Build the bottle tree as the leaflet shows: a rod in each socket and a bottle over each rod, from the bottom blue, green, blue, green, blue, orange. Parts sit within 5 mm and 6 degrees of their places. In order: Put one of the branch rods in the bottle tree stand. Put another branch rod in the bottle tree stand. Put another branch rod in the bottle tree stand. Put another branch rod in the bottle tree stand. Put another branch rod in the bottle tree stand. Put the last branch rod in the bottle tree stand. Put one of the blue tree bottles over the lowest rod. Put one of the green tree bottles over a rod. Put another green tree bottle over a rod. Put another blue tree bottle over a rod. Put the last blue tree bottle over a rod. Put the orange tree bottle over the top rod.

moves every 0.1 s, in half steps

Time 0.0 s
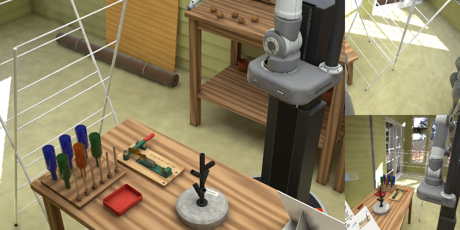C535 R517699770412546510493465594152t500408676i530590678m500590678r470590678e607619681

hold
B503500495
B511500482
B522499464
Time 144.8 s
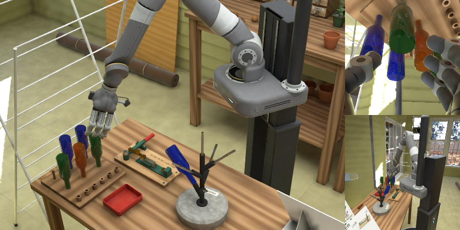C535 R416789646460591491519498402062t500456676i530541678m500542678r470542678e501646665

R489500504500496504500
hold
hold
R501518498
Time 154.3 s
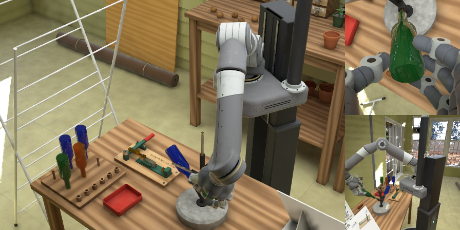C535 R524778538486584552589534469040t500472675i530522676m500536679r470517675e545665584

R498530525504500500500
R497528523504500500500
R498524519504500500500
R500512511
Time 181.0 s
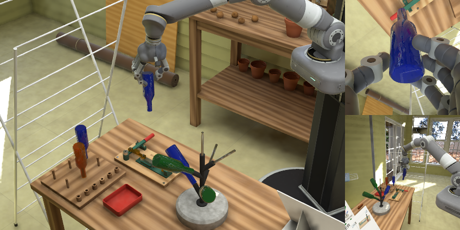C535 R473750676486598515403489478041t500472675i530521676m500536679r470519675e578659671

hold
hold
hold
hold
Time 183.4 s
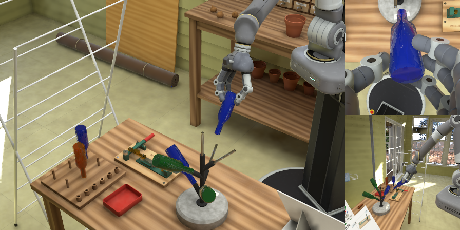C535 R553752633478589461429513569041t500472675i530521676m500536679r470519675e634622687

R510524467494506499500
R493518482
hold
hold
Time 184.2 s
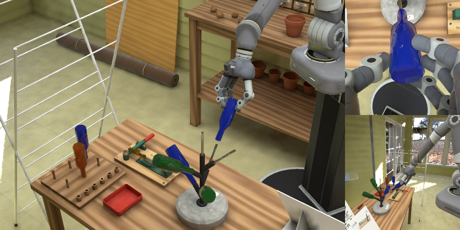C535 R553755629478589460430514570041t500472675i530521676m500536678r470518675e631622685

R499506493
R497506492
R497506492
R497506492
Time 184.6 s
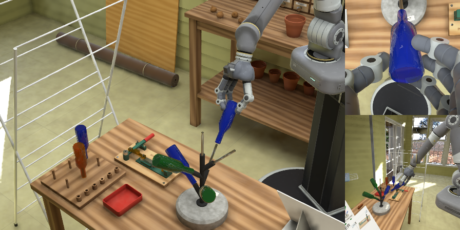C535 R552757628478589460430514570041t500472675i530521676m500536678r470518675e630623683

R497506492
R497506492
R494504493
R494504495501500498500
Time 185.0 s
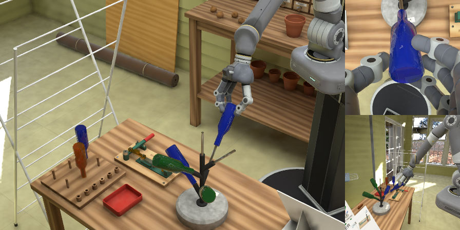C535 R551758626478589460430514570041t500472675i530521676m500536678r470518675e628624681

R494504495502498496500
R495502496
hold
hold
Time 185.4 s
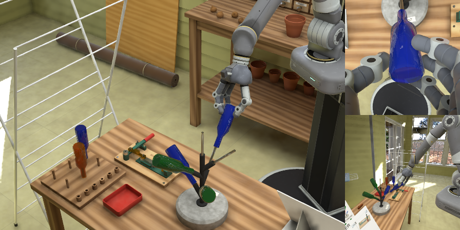C535 R550759625480589460430515569041t500472675i530521676m500536678r470518675e626625680

R494510489
R486524476
R482532472
R482530472497500501500
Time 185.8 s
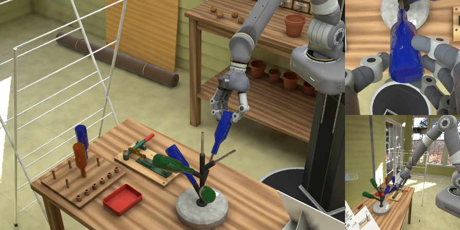C535 R547764620480589460430515569041t500472675i530521676m500536678r470518675e621627676

R486528476497500503500
R486528478496500505500
R487530479494500504500
R489530480494500504500
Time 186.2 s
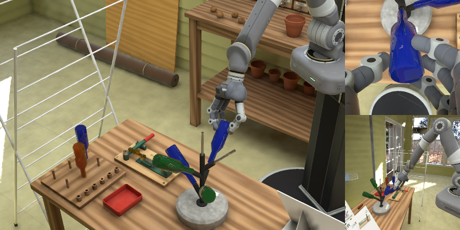C535 R544771615478588457429516569041t500472675i530521676m500536678r470518675e613631673

R488526482e471518491
R489520484497500503500e475516491
R496512489
hold
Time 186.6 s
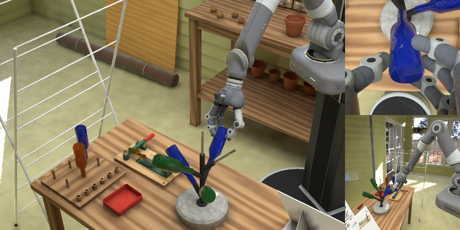C535 R543775612477587456429516569041t500472675i530521676m500536678r470518675e608634672

hold
hold
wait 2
Rt500512497i500496499m500484496r500498499
Rt500499500i500499500m500499500r500499500
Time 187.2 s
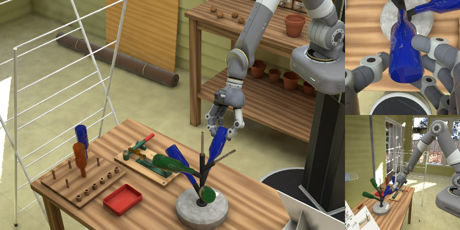C535 R543775612477586456429516568042t500471675i530521676m500536679r470518675e607634672

Rt500499500i500502500m500501500r500502500
Rt500498500i500503500m500503500r500503500
Rt500497500i500504500m500504500r500505500
Rt500492500i500512501m500507500r500514501
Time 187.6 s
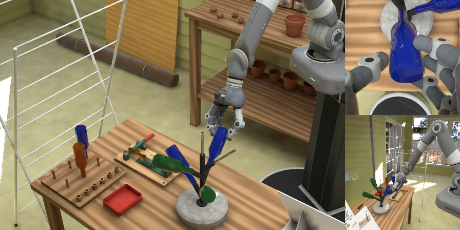C535 R543775612477586456429516568049t500468676i530524676m500540679r470522675e607634672

Rt500483500i500522502m500514500r500526502
Rr500528502
R501498503m500507499r500522501
R507486514t500495500m500499499r500505500
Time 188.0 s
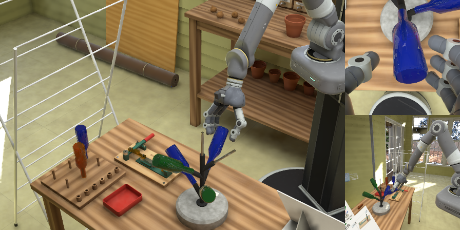C535 R543775613477586456429516568075t500453676i530544678m500552678r470551678e608634672

R514470528t500502500i500498500m500498499r500497500
R506460540504492502500m500495500
R489460545507484503500m500495500r500495500
R467468540511476505500m500495500r500495500
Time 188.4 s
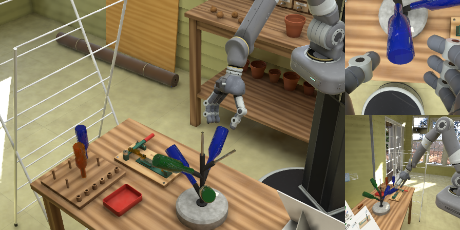C535 R542766622478587457423512563068t500455676i530542678m500547678r470545678e614629676

R450478534515470507500m500495500
R442484531516470509500t500501500m500499500r500500501
R443484529516470509500t500506499i500497500m500498500r500498500
R443482529516468509500t500501500i500499500m500499500r500499500
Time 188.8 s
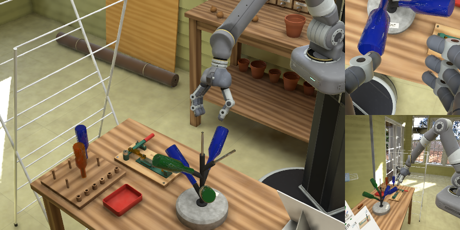C535 R530762629482591462410500544063t500458675i530541678m500544678r470543678e612631676

R443482529516470509500m500498500r500498500
R443482529516470509500i500501500m500498500
R447482526516472509500
R457486522513476506500t500499500
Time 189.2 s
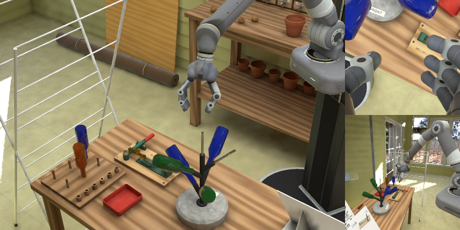C535 R519758635484594469403490522062t500457676i530541678m500542678r470542678e607634675

R467490516509482504500
R480496511505490504500
hold
hold
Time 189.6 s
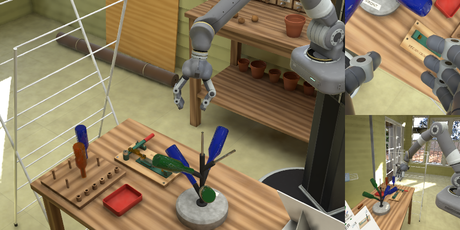C535 R515758637484594471402488515062t500457676i530541678m500542678r470542678e604635675

hold
hold
R500498500 B506500500
B518500500
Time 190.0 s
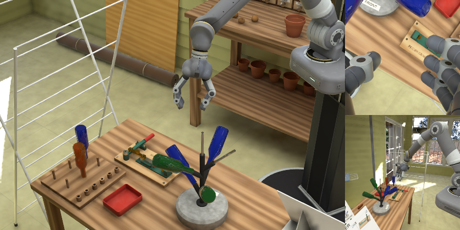C535 R514757636483594471402488515062t500457676i530541678m500542678r470542678e604635674

R496502498 B533500500
B545500500
B553500500
B556500500
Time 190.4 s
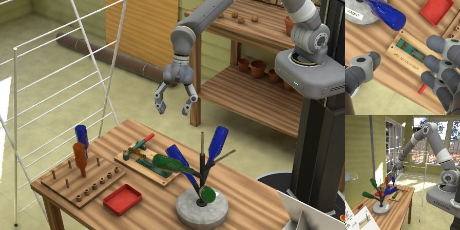C535 R494758628484594471402488515062t500457676i530541678m500542678r470542678e587635667

B556500500
B551500501
B542500501
B529500500
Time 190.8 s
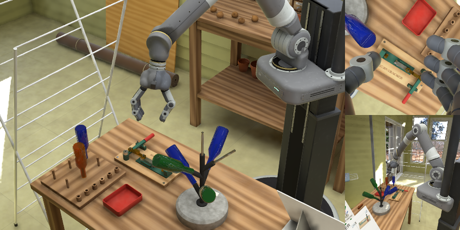C535 R475758620484594471402488515062t500457676i530541678m500542678r470542678e566635659

B515500500
hold
hold
hold
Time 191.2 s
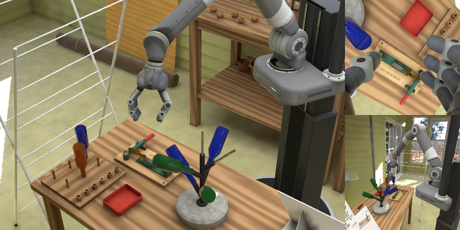C535 R474757620484594471402488515062t500457676i530541678m500542678r470542678e563635657

hold
hold
hold
R485506509504492502500
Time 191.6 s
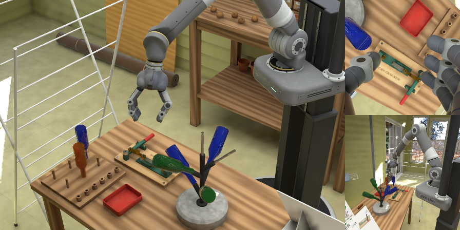C535 R473758620484594471402488514062t500457676i530541678m500542678r470542678e563635657

R468512517509482504500
R458518521512478508500
R454518523512474508500
R451520526514472508500
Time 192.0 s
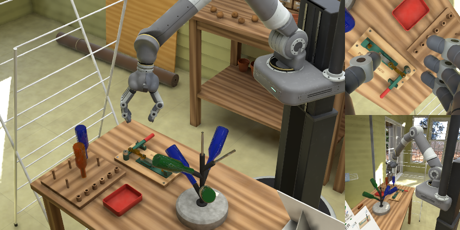C535 R464761625484596477402483495062t500457676i530541678m500542678r470542678e556639657

R446522528516470509500
R444524528516468509500
R443524529517468512500
R443524529517468512500
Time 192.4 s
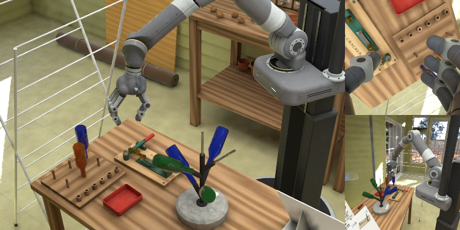C535 R451767631482597485408478468062t500457676i530541678m500542678r470542678e548646656

R443522529516468509500
R445524530516468509500
R445524530515468511500
R445522530517468512500
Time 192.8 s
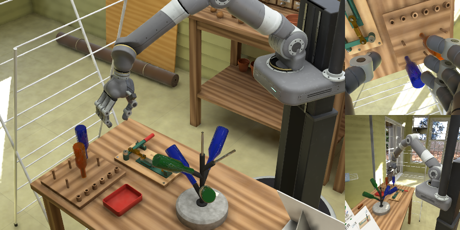C535 R439772638479597491420477444062t500457676i530541678m500542678r470542678e539655657

R443522529517468512500
R443524529515468511500
R445524530515468511500
R445524530517468512500
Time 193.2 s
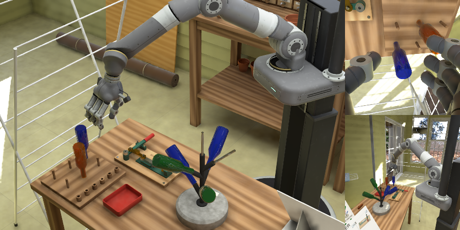C535 R426777645473596497439481423062t500457676i530541678m500542678r470542678e532663659

R444524528517468512500
R444524528516468509500
R444524532516468509500
R444524532515468511500
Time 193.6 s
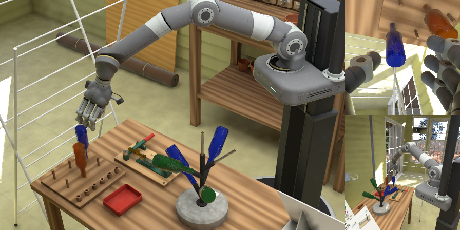C535 R414783652467594501461488409062t500457676i530541678m500542678r470542678e525673661

R445522530515470511500
R451520526513472510500
R459518523511476509500
R465516519509478509500
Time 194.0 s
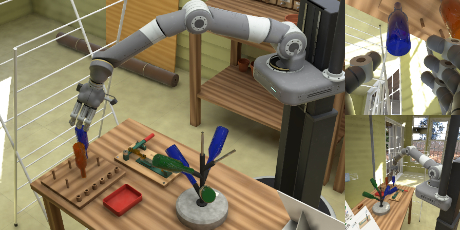C535 R403787658460592503482495402062t500457676i530541678m500542678r470542678e521682665

R468512517509482509500
R482508512506490505500
hold
hold
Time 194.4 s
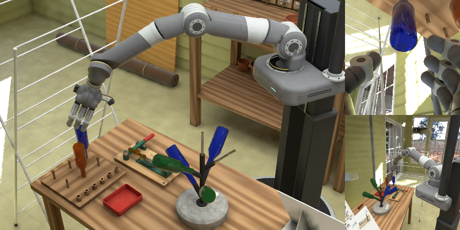C535 R400789660458591504488499401062t500457676i530541678m500542678r470542678e519686667

hold
R498520499
R496540498498500499500
R498552499
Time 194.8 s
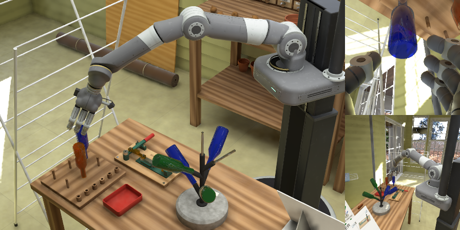C535 R399794659458591503488498401062t500457676i530541678m500542678r470542678e518689667

R500550500t500504500i500496500m500496500r500496500
R500544500t500512500i500488500m500488500r500488500
R498536499m500488500r500488500
R500522500t500512500i500488500m500488500r500488500
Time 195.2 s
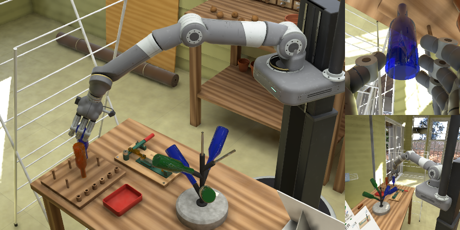C535 R399804659458591503488498401043t500466676i530531678m500532678r470531678e516696667

Rt500504500i500498500m500498500r500498500
Rt500513496i500495498m500493498r500495498
Rt500524491i500491497m500486496r500490497
Rt500529489i500487496m500482495r500487496
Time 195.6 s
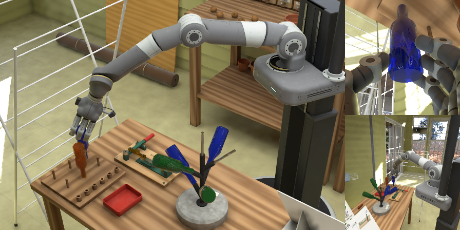C535 R399804659458591503488498401040t500472674i530524676m500535679r470523676e516697667

Rt500524490i500491497m500479494
Rt500525490i500487497m500471492r500491498
Rr500493499
Rt500524491r500494499
Rt500523491i500489496m500472492r500496498
Rt500521492i500490497m500473493r500497499
Rt500520493i500491497m500475493r500498499
R500496500t500523492i500490497m500473493r500497499
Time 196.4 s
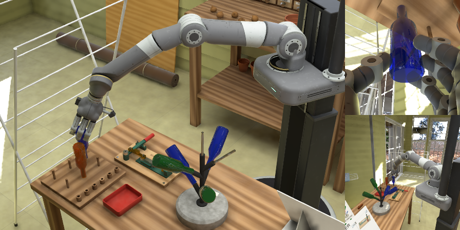C535 R399804659458591503488498401039t500473674i530523677m500535679r470519676e516697667

R500474500t500525490i500488496m500472492r500495498
R500448500t500527489i500487496m500471491r500494498
R505426498502498501500
R513420495502496501500
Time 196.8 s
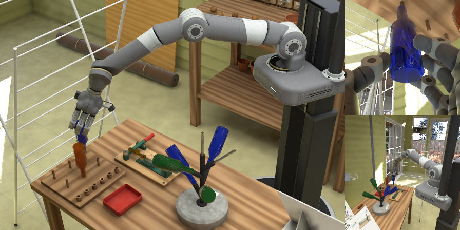C535 R400794659458591503489498401039t500473675i530523677m500535679r470518676e518689667

R539434480506486501500
R571454464513474499500
R588464454518470499500
R591466453518468499500
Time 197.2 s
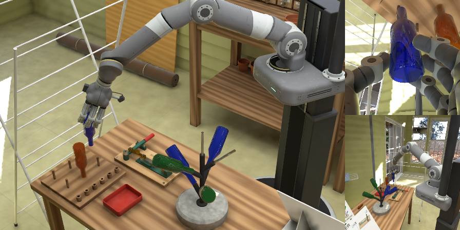C535 R413782652457590503505506400039t500473675i530522677m500535679r470518675e527670664

R590468455516468498500
R589468457516468498500
R592466456518468499500e563436467
R593468454518468499500e566440466
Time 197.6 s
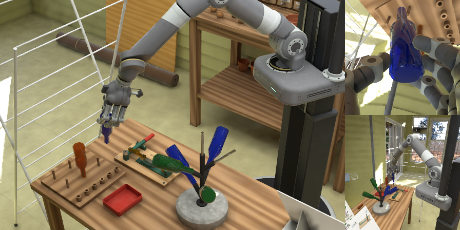C535 R433775643455589504530519406039t500473675i530522677m500535679r470518675e540653658

R591468453517468497500
R590468455517468497500
R590466455518468499500
R591466453518468499500
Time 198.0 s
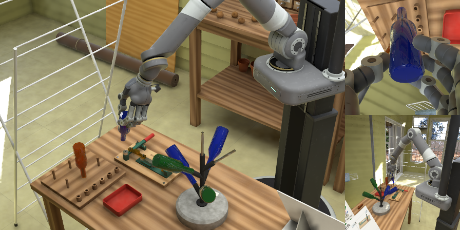C535 R453768632455589504552530420039t500473675i530522677m500535679r470518675e555641653

R591468453518468499500
R590468455518468499500
R589468457518468499500m500470491r500496499
R588466454516468498500
